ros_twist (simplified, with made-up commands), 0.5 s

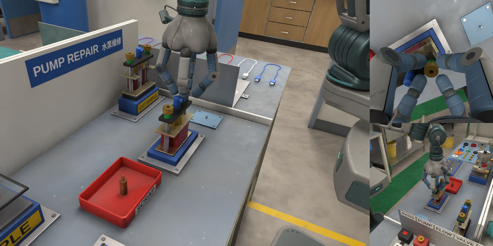R 504 236 142, 0 0 -100, -88 -47 0, 28, tips 0 -23 157, 23 0 157, 0 23 157, -23 0 157. Camera 186 699 408, 47 -70 -54, -80 -60 7

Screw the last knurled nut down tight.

twist: {linear: {x: 0.002, y: -0.001, z: -0.001}, angular: {x: 0.00, y: 0.00, z: -0.21}}
gripper: {position: 0.014}
thumb: {thumb_x: 0.000, thumb_y: 0.008, thumb_z: 0.000}
index: {index_x: -0.009, index_y: 0.000, index_z: 0.000}
middle: {middle_x: 0.000, middle_y: -0.012, middle_z: 0.000}
ring: {ring_x: 0.013, ring_y: 0.000, ring_z: 0.000}
